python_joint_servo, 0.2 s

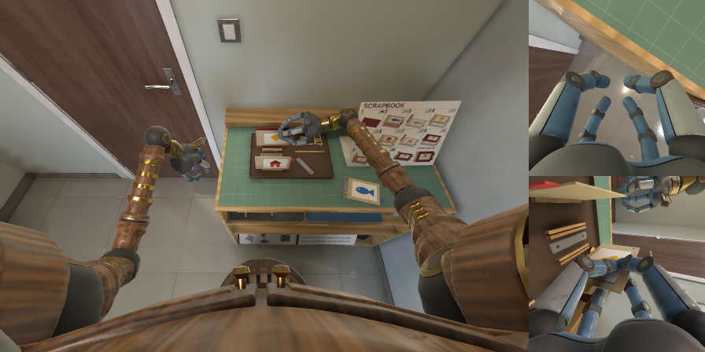R joints 50 43 -74 73 110 -71 -40, 729 -97 134, 4 94 -35, 71 22 67, 3, tips 0 -12 177, 11 -1 178, -1 11 178, -12 1 178. L joints 74 25 -78 107 39 -99 90, 612 281 34, 14 -25 -96, -29 -94 20, 40, tips 0 30 179, 30 0 179, 0 -29 179, -30 0 179. Torso joints 441. Base. Camera 103 -2 849, 50 -1 -87, -3 -100 0
right.servo_j([0.871, 0.754, -1.293, 1.277, 1.921, -1.240, -0.703])
right.gripper.move(0.003)
right.move_thumb(0.000, -0.012, 0.177)
right.move_index(0.011, -0.001, 0.178)
right.move_middle(-0.001, 0.011, 0.178)
right.move_ring(-0.012, 0.001, 0.178)
left.servo_j([1.287, 0.444, -1.361, 1.863, 0.680, -1.722, 1.567])
left.gripper.move(0.040)
left.move_thumb(0.000, 0.030, 0.179)
left.move_index(0.030, 0.000, 0.179)
left.move_middle(0.000, -0.029, 0.179)
left.move_ring(-0.030, 0.000, 0.179)
torso.move(0.441)
base.move(0.000, 0.000, 0.000)

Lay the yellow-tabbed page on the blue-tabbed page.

right.servo_j([0.877, 0.765, -1.305, 1.287, 1.936, -1.235, -0.695])
right.gripper.move(0.000)
right.move_thumb(0.000, 0.010, 0.163)
right.move_index(-0.021, 0.002, 0.155)
right.move_middle(0.000, -0.021, 0.153)
right.move_ring(0.020, -0.002, 0.155)
left.move_middle(0.000, -0.030, 0.179)
